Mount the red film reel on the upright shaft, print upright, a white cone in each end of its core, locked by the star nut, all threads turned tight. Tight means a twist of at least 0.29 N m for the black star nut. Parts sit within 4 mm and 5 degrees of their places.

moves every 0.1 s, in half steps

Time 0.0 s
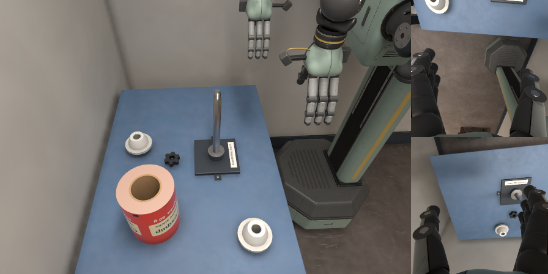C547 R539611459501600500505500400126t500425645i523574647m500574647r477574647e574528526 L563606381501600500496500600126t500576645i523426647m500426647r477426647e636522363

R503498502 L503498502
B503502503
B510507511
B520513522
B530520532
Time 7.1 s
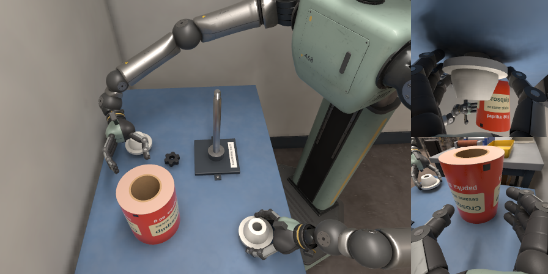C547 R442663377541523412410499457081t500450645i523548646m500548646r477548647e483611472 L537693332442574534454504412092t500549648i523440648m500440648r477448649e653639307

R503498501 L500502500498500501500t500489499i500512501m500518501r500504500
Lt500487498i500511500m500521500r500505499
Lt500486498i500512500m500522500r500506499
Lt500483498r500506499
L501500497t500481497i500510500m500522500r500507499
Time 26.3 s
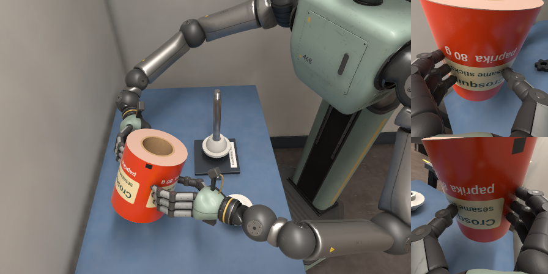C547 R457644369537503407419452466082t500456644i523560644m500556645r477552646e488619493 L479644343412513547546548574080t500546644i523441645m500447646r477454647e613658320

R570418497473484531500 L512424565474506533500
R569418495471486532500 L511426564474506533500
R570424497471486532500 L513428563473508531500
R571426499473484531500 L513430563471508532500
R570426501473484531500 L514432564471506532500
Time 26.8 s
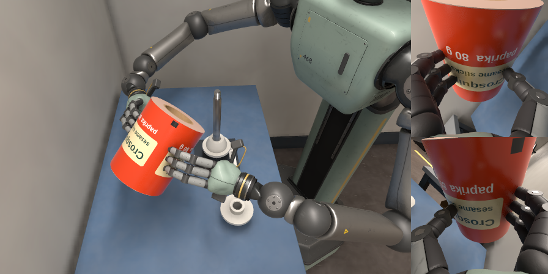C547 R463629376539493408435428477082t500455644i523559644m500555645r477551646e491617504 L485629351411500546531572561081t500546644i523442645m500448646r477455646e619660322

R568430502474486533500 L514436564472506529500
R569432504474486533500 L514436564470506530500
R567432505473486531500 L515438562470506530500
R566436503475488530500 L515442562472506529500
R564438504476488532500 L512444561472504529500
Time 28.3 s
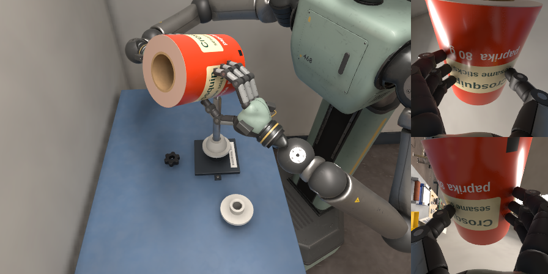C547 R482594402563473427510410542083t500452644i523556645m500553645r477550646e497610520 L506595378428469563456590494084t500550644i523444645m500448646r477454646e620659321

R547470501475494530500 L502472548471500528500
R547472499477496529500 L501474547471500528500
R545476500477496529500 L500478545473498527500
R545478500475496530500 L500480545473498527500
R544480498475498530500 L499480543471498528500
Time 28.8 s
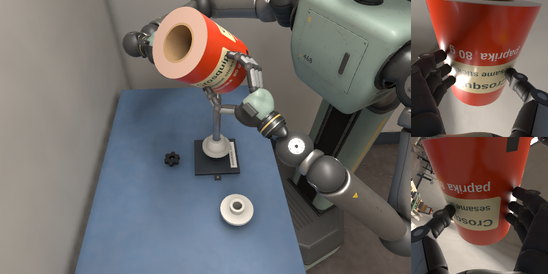C547 R486590409572474435531428563083t500452644i523556645m500553645r477550646e497607521 L510591385436469571435571473084t500550644i523444645m500448646r477453646e616657317

R541482498475498530500 L498482541471498528500
R540486496477498529500 L497486539473498527500
R540488496477498529500 L497488539473498527500
R540490496476498528500 L497488539473498527500
R539490494474498529500 L496490538473496527500
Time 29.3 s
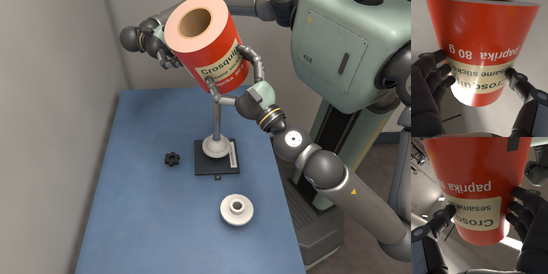C547 R488590414579479442545456578083t500453644i523557645m500554645r477551646e496604521 L512591391444473578421544458084t500550643i523444645m500448646r477452646e612653313

R538492495474500529500 L496492538473496527500
R539494494476500528500 L496492538474498529500
R539496494474500529500 L497494535474498529500
R538496492475500526500 L499494534476496528500
R538496490479500521500 L498494532480496523500
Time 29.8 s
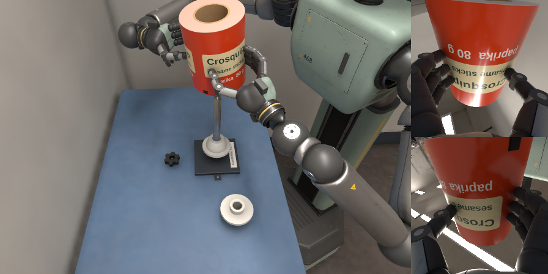C547 R491591419584486448551489585083t500454644i523558645m500555645r477553645e495598522 L515592395449480584414511450084t500548643i523443645m500446646r477451646e609649309

R536494487484502517500 L495492529485498519500
R532492484492502511500 L492490524492498511500
R530492480
R530492479500502500500
hold
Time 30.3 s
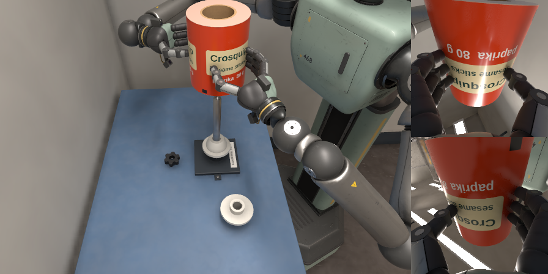C547 R492592420585489449551500586083t500455644i523559645m500556645r477554645e495596522 L516593397451484585414500450084t500547643i523442645m500446646r477450646e608647308

hold
L491490518
R531498472503502501500 L491498513504498503500
R531508464504502500500 L492508506506498504500
R532522462504502500500 L491522504508496503500
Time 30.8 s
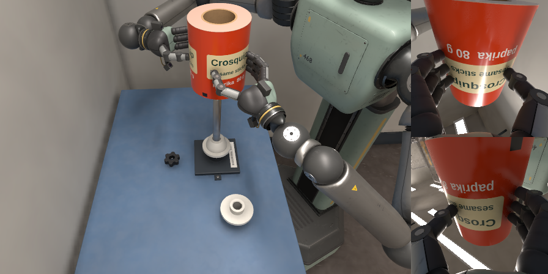C547 R492594418586489449551500586083t500456644i523559645m500556645r477554645e495595522 L516595395451482585413499450084t500547643i523442645m500445646r477450646e611648308

R531534463504500500500 L490534507
R531548467504498500500 L490546512504494503500
R530558474503498501500 L489554519504492503500
R529570477502496499500 L491566522503492501500
R528578475502494499500 L491572522503490501500
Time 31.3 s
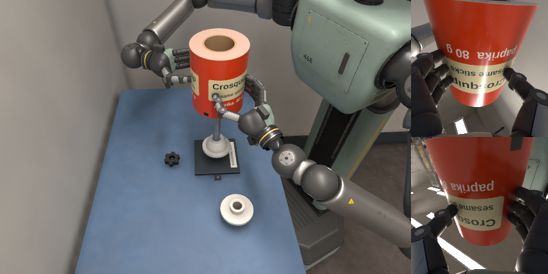C547 R492612416588490453547499588083t500456644i523559645m500556645r477554645e492594517 L517614394447481583416500446084t500547643i523441645m500445646r477450646e622652312

R530582474502492499500 L490578521503488501500
R530582474502492499500 L490578521503488501500
R531580476502494499500 L490574521503488501500
R531582478503494501500 L488576521503490501500
R531582478 L486576521503492501500
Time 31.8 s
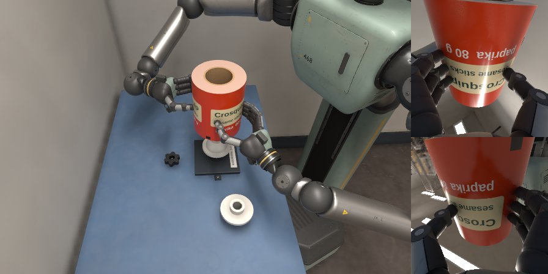C547 R492636415591491459541499591083t500456644i523559645m500556645r477554645e486599505 L518638395442481579420500441084t500546643i523441645m500444646r477449646e634656318

R530580479500498500500 L485572519503492501500
R530570480 L483562520
R533556481 L483548520
R533546481 L483536520
R532538480 L482528518
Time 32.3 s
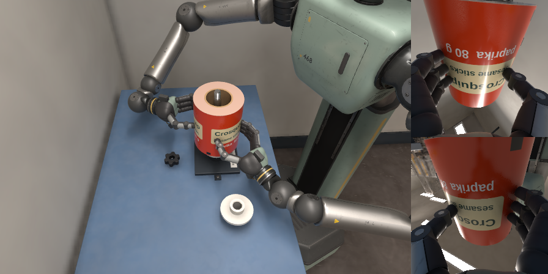C547 R491654415591491460540499592083t500456644i523559645m500556645r477554645e485607497 L518657395441481578420500439084t500546644i523441645m500444646r477449646e636658321

R532530480 L480520519
R532524480 L480514519
R533516481 L481508520
R533510481 L480500523
R533504481 L482498522
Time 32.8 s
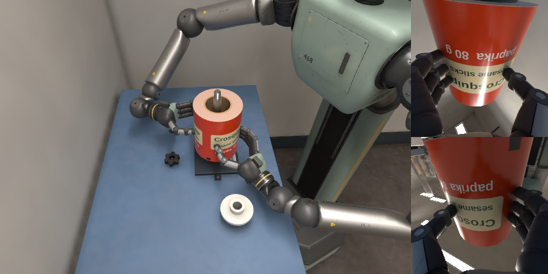C547 R491660415591491460540499592083t500455644i523558645m500556645r477554645e486611494 L518662395441480578420500440084t500546644i523440645m500444646r477449646e635659322

hold
hold
R516504488t500501501i500495501m500495501r500495501 L505506488t500498501i500506502m500506501r500504501
R502504495t500499500i500500501m500499500r500499500 L528512462t500499500i500500501m500500501r500501500
R496504500i500502500m500502500r500502500 L527504455508502489500t500500499i500498500m500497500r500497500
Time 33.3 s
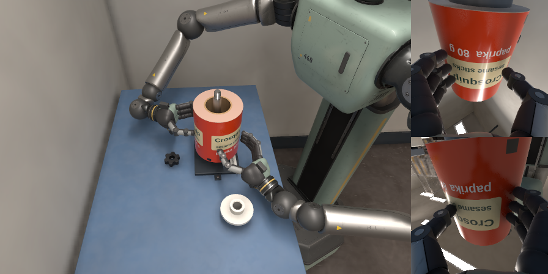C547 R491660415591490460540499592083t500454644i523558645m500555645r477552646e486613493 L521664390440480577421502439081t500545644i523443646m500447647r477452646e639657321

R492502502m500503500r500503500 L515484463514512478500t500507500i500495499m500494499r500492499
R491500504t500499500i500502499r500503500 L486452471514530469500t500509501i500498500m500497500r500493500
R487498506t500497501i500502500m500502500r500503500 L463430474509546469500t500509501i500501501m500499500
R486500507t500493500i500500501m500500501 L455432473499552485500t500506501i500503501m500501501e358472456
R487500506t500492501i500497501r500501501 L461444470488554504500t500502500m500502500r500502500e337464469
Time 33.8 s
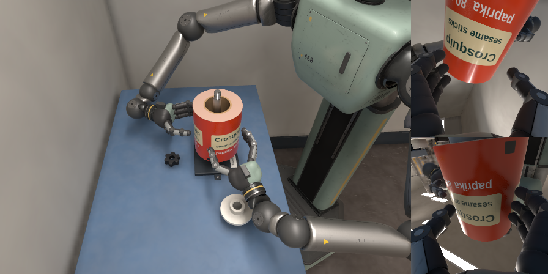C547 R488661416591491460541498591088t500451645i523560645m500557646r477556646e486614492 L516652383462485591409523466093t500554645i523441646m500443647r477444646e621652311

R492498506t500493500i500496501m500498501r500500501 L472458471482550518500i500506500m500504500r500503500e342444469
R494498505t500495501i500496501 L481472471476544528500t500498500i500501500m500501500r500501500e358414461
R494498505t500497500r500499500 L488482470470540535500t500493501i500503501m500502501r500503501
R494498505t500498500 L495490467466536539500t500500501i500503500m500502500r500503500
R496498504 L498498465460534540500t500498500i500505500m500504500r500505500
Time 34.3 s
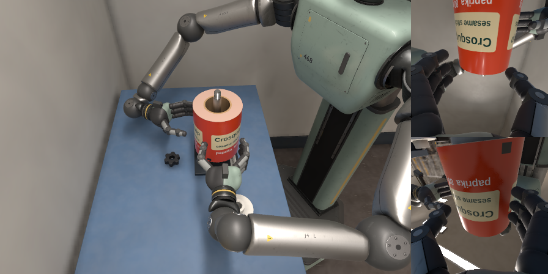C547 R485661417591491460540498591094t500444645i523556647m500556646r477556646e486614491 L511646374505507600401491505088t500552646i523446647m500447647r477448647e586629302

R497498504500502500500t500499500 L504504462453532541500i500504500r500505500e423356476
R497500504500504500500 L506510463451530540500i500505500m500504500r500505500e453358481
R499500503500504500500 L513516462447526537500t500498500i500505500m500505500r500505500e475374481
R499498503500504500500 L516520465445524534500t500496500i500505500r500505500e491386487
R498498501501504502500 L517524467444522530500t500493500i500505500m500505500r500505500e496402493
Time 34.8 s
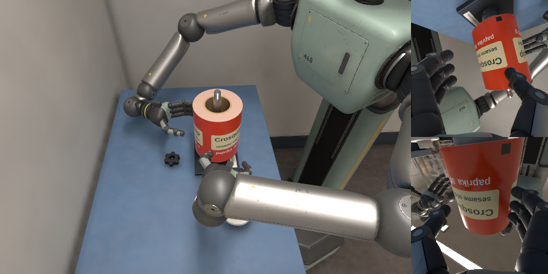C547 R483661418590490457543498590094t500444645i523555647m500556646r477555646e486615492 L514652363518556581414469540079t500550645i523453647m500453647r477455647e575594296

L518526469443518528500t500495500i500505500m500505500r500505500e504426494
R501498502500502500500 L521528470441514525500t500494500i500505500m500505500r500505500e508446494
L522528471442512522500t500498500i500505500m500505500r500503500e504454500
L522530473441512520500t500498500m500504500e496448506
R501496502499498503500 L523530475440510519500t500497500e488444512
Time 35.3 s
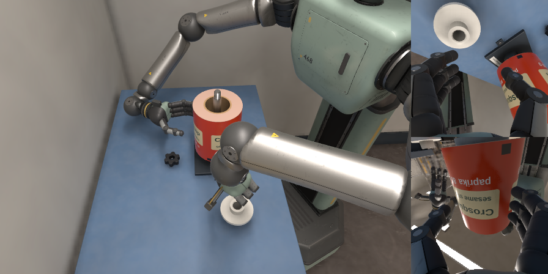C547 R483661418589491456544498590094t500444645i523555647m500556646r477555646e486615493 L519661354510592538427481566067t500544645i523460647m500459647r477460647e577578295

R501496502 L521530479444506517500t500495500i500502500m500502500r500503500e477462520
R501496502501496502500 L520528481449502514500t500500499i500501500m500501500r500501500e472462525
L513520487461500511500t500498500e467460532
R503498501500496500500 L510510493472500507500r500499500
L505504497487500504500t500499500
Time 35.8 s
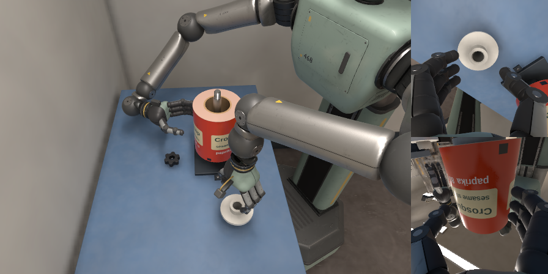C547 R483661418591492459541499591094t500444645i523555647m500556646r477556646e486614492 L522667350500600502429499571063t500541645i523460647m500460647r477461647e571568301

L504500498
hold
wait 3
R502498499
hold
hold
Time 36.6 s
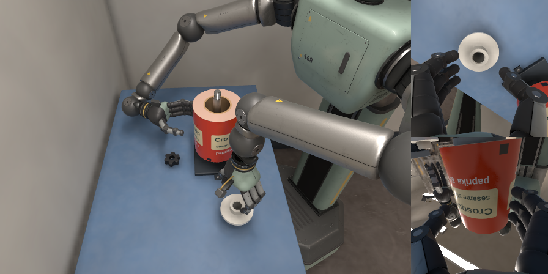C547 R483661418591492459541499591094t500444645i523555647m500556646r477556646e486614491 L522667350500600501429499571063t500541645i523460647m500460647r477461647e571568301

L504526500497500499500
L506552499
R502498499 L505560497499500498500
L505554497t500498500i500502500m500502500r500502500
L506544499t500497500r500501500
